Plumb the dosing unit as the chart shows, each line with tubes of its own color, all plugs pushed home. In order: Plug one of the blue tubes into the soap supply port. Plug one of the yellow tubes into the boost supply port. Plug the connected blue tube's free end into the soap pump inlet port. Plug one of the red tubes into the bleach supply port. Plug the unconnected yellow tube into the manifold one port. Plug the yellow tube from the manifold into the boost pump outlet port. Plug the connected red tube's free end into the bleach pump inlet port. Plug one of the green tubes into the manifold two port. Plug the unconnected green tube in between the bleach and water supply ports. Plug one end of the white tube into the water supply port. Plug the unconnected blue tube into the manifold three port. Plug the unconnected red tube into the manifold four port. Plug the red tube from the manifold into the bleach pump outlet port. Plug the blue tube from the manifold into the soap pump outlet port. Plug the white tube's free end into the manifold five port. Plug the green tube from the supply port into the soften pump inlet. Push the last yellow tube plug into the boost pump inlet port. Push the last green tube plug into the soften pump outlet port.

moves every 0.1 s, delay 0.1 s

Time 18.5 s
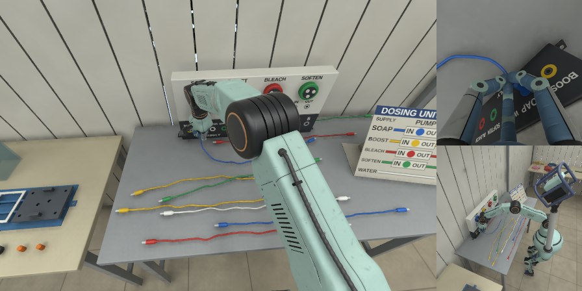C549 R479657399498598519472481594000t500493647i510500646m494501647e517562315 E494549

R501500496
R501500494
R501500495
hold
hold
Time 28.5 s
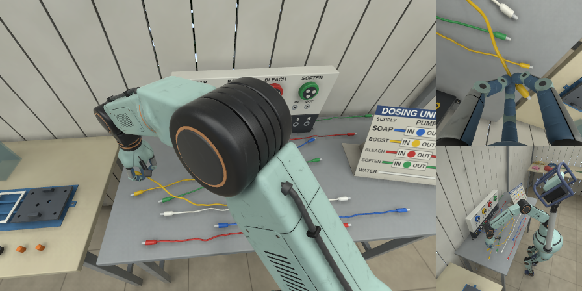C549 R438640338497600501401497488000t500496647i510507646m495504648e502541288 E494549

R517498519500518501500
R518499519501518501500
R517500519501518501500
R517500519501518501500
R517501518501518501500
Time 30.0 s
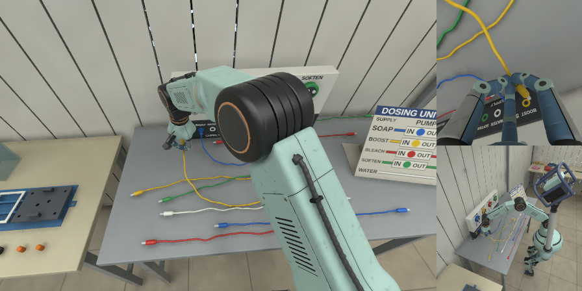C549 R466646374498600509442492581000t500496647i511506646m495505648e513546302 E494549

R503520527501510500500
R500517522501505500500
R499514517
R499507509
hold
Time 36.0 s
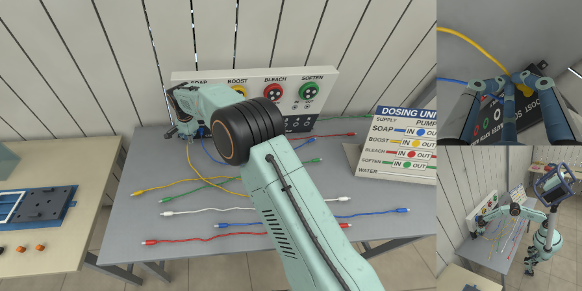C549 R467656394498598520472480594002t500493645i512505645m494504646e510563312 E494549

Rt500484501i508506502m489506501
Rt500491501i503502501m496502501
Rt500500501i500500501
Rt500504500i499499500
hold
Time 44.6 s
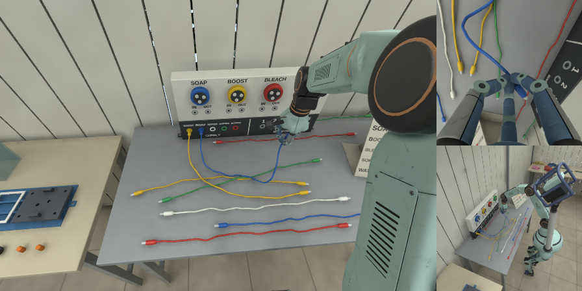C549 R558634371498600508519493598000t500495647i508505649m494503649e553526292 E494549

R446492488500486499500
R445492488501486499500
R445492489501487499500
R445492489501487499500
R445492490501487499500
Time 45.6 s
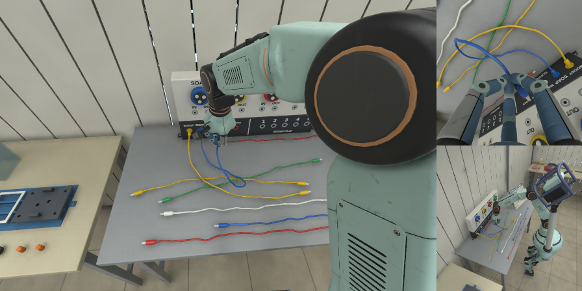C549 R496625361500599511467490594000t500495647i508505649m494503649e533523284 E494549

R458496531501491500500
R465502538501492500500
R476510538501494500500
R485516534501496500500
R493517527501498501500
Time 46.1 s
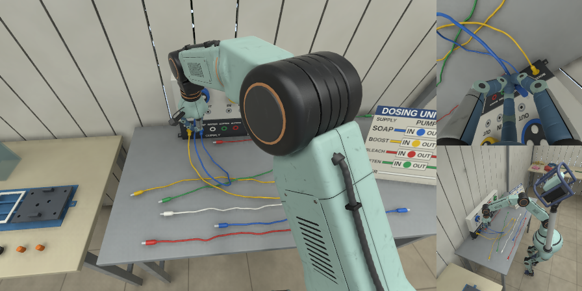C549 R477625377499599511455490588000t500495647i508505649m494503649e521537298 E494549

R498514519
R500508510
R501502503501500500500
hold
hold
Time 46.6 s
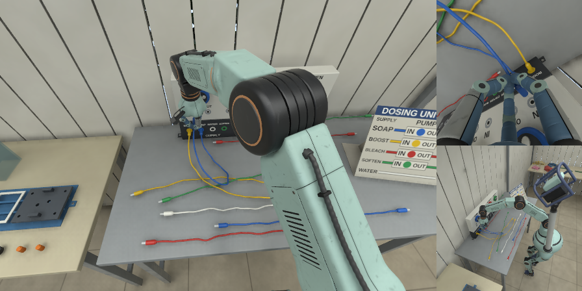C549 R475630386499599512453489587000t500495647i508505649m494503649e518546305 E494549

R500501506
R500501511
R500501512
R499500510
R499501507
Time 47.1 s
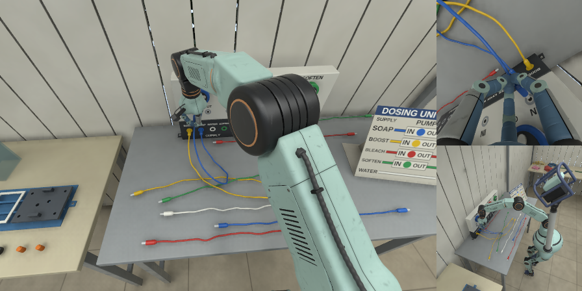C549 R475631390499599512453489588000t500495647i508505649m494503649e517549307 E494549

R500502505
R501502504
R501502504501501500500
R500501502503504501500
R499500500506507502500
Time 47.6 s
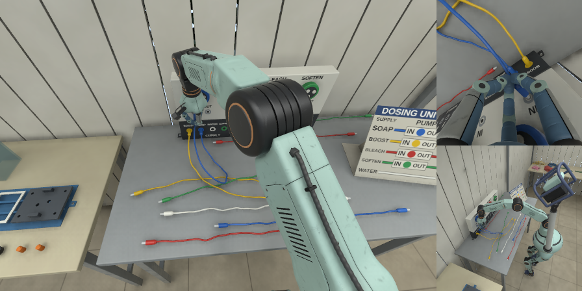C549 R475632392499599513454488588000t500495647i508505649m494503649e517552309 E494549

R499499500507508503500
R499498500507509503500
R499499501507509503500
R498500501507508502500
R499500502505505501500
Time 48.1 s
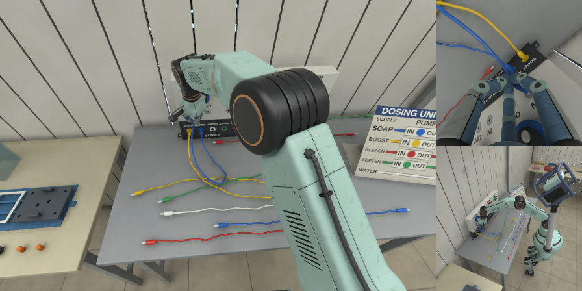C549 R475631392497597526469475592000t500495647i508505649m494502649e518546304 E494549

R499500504
R500500506
R500500507
hold
hold
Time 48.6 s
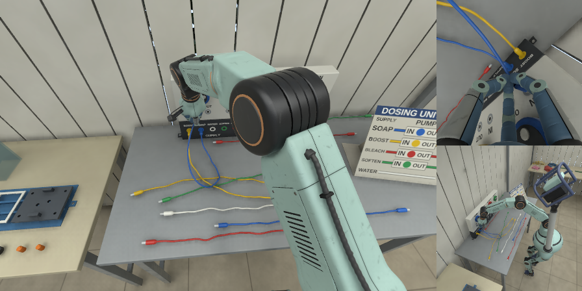C549 R474631394497596529472472592000t500494648i508504648m494502649e518545304 E494549

Ri474486481
hold
R500500503t500523485i471484477m530485476
R500500505t500525483i468483473m533483472
R500500508t500526483
R500500510t500526482m534483471
R500500512
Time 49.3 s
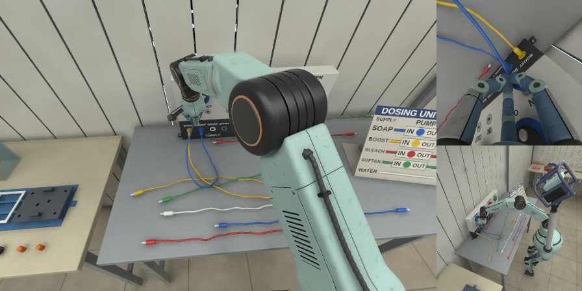C549 R474631395497596528472472592000t500493648i508502648m494501648e518546305 E494549

R500500513
R500501514
R500501515
R500501514t500531481m534489473
hold
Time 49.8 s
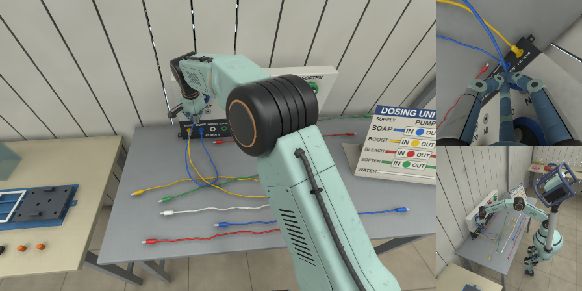C549 R474631398497596528472473592003t500489649i507497647m493494647e517550308 E494549

Rt500532480
R501502508
R501502503
R502502498
R502501495
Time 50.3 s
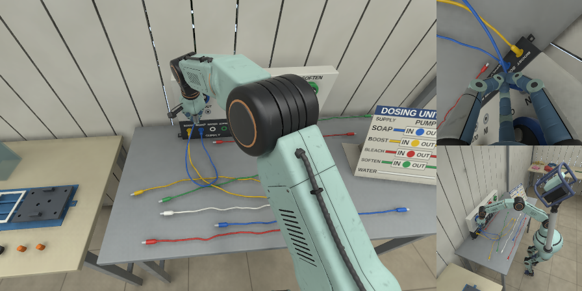C549 R474631397497596528473472592002t500489649i506497646m493494647e517549307 E494549

R501499496m534488472
R500499499500500500500
hold
hold
R500500504
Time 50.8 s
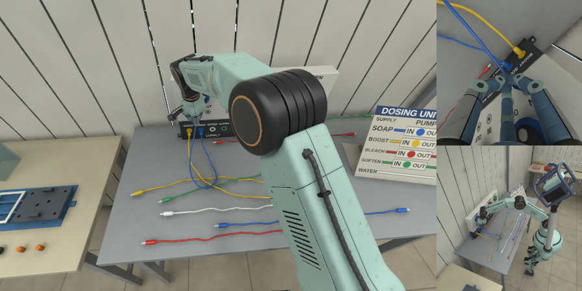C549 R474631395497596528473472592000t500492648i505500647m493498648e518546305 E494549

R500500506
R500500509
R499500510
R499500511
R500499513t500529481i472487476
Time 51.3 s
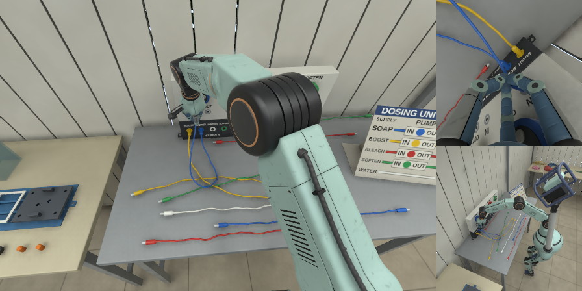C549 R474631397497596528473472592000t500491649i504500646m493497648e517548307 E494549

R500500512
R500500511
R500500511
hold
R501500507
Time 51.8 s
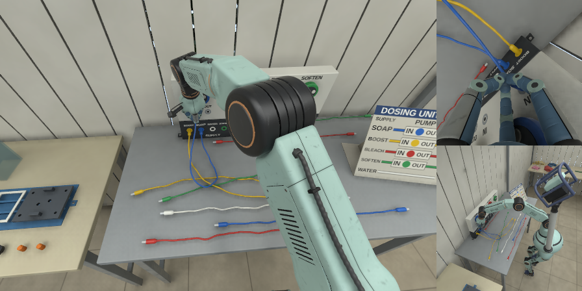C549 R474631399497596528473472592000t500490649i505498645m493496648e517550308 E494549

R501500502
R502501496
R502501493
R502501495
hold
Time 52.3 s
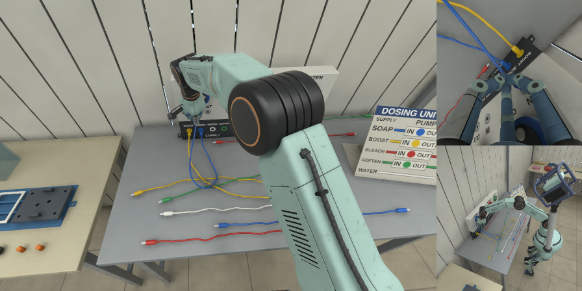C549 R474631396497596529473472592000t500491649i504500646m493498648e518547305 E494549

hold
hold
Rt500524484i476487479m530487475
Rt500509492i490495491m514496488
Rt500490498i509506498m494507496
Rt500485499i515509501m487511499
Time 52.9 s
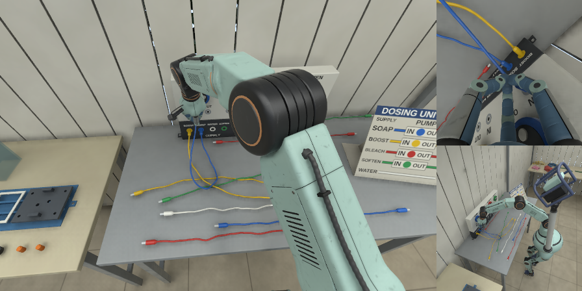C549 R474631395497596528472472592000t500492646i505502645m493500647e518546305 E494549

Rt500483501i517510502m485513500
Rt500485501i510506502m490508501
Rt500491501m496503501
Rt500500501
Rt500504501
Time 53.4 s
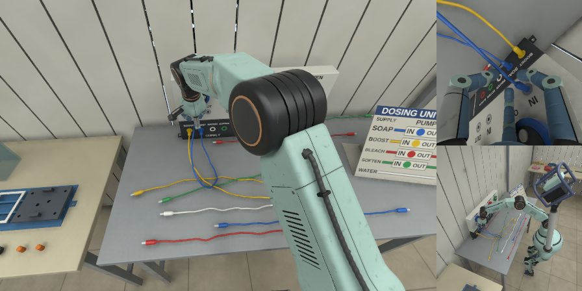C549 R475631395497596529473472592033t500472646i520511646m480511646e518546305 E494549

Rt500504500
hold
hold
Rt500501500
R500499499m501501500
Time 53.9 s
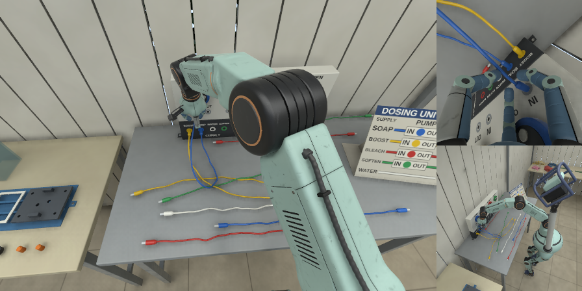C549 R475631395497596529473472592031t500476647i520511646m479511647e518546305 E494549

R500492494
R502484488m501500500
R506479481498494500500m500499500
R511480476497487499500
R514485477496483498500
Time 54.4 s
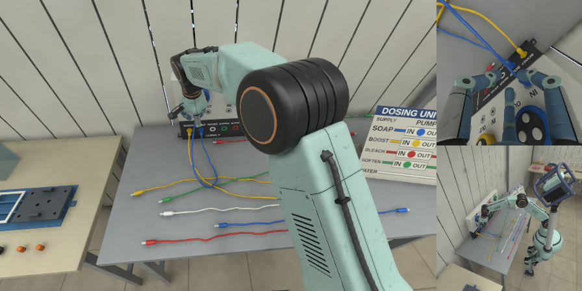C549 R476624389496596527467473590030t500477647i520511646m480512647e520540301 E494549

R516491479495482497500
R516496482495482497500
R516498484495482497500
R517499486495481497500
R517500489496482496500
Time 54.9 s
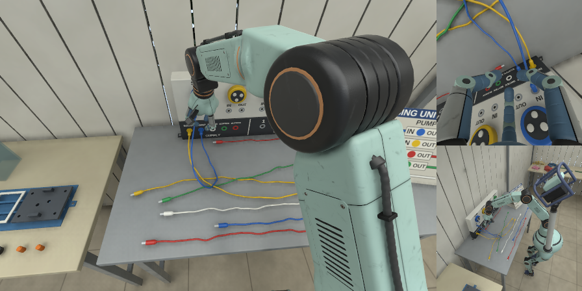C549 R485621378493598517437482575030t500477647i520511646m480511647e527532294 E494549

R518500493497482496500
R519500497497482496500
R518502503496482496500
R515505508497482495500
R512508511498482495500
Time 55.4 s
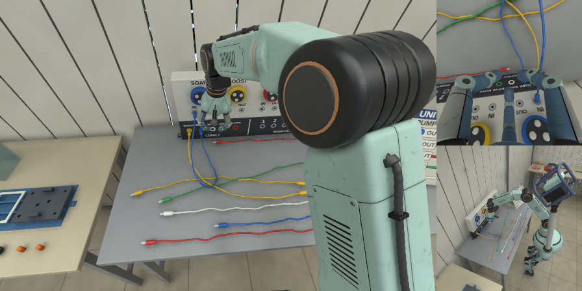C549 R495621377495599509414491550030t500477647i520511646m480511647e530531294 E494549

R510511512498482495500
R508513512498482495500
R507514513499483495500
R506514512499483495500
R505514512500482495500
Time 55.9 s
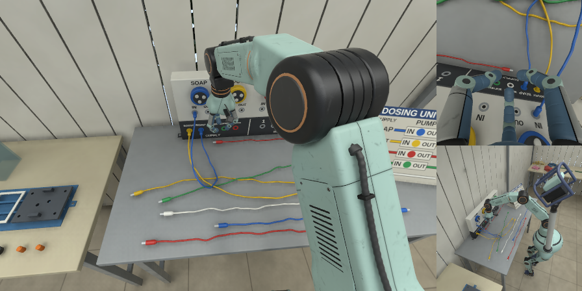C549 R500628383501600505402500519030t500477647i520511646m480511647e529538302 E494549

R504515512500482495500
R504515512500482495500
R504516513501482495500
R504517513501482495500
R504518513501482495500
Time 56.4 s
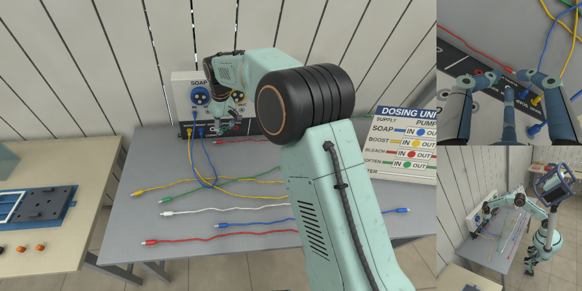C549 R502636390508599507402509484030t500477647i520511646m480511647e527545308 E494549

R504519513502482495500
R505521515503482495500
R505523515503483495500
R506526516502484496500
R506528516502486497500
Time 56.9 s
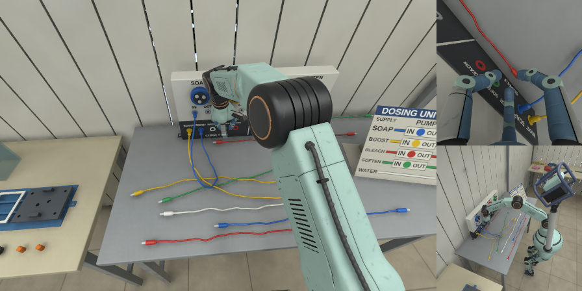C549 R505648398514598514414519453030t500477647i520511646m480511647e525553313 E494549

R504525512502492498500
R503521507
R501512503
hold
hold
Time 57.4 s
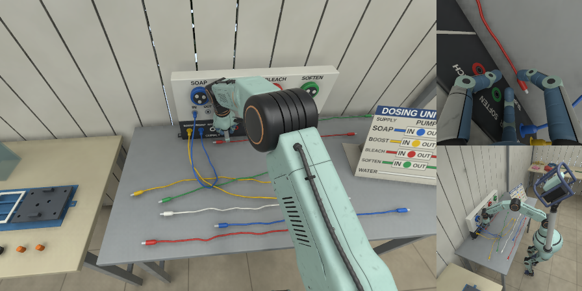C549 R507658403514598517419521445030t500477647i520511646m480511647e525561317 E494549

R500499500
hold
hold
R500499501
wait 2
R499508500500498500500t500497500i502502501m498502500
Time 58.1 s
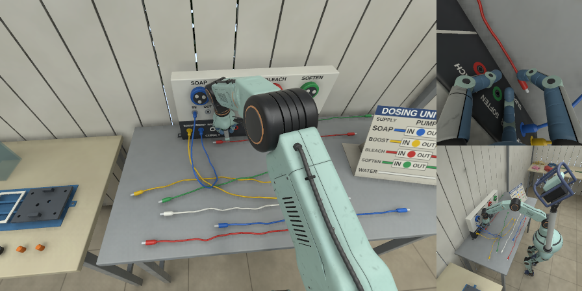C549 R507658403514598517419521445030t500477647i520511646m480511647e525561317 E494549

R498516500500496500500
R498519500500495500500i502501500m498501500
R499517500500495500500
R500515500
R500511500
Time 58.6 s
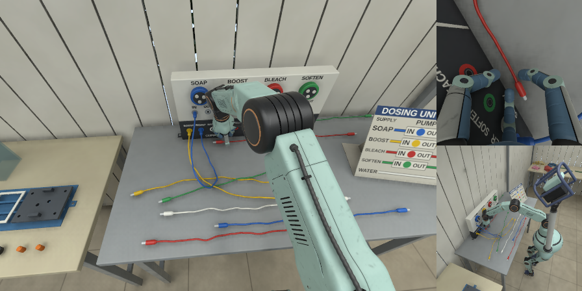C549 R506665403513597518423522440035t500474647i522513647m478513647e524564319 E494549

R500507501
Rt500499499
hold
Ri501501501
Rt500503501i497499501m505497500
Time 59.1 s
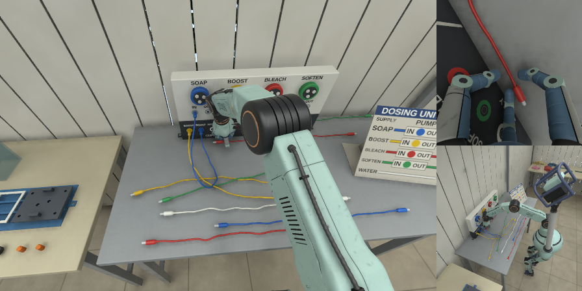C549 R506668403513597518423522439034t500475646i522512646m478513647e524565319 E494549

R501503501t500503501
R501504501t500504501i496499501m505497500
R501505501t500505500i496498501m505497500
R500505501t500506500i497499501m505497500
R500505501t500506500i497499501m505497500
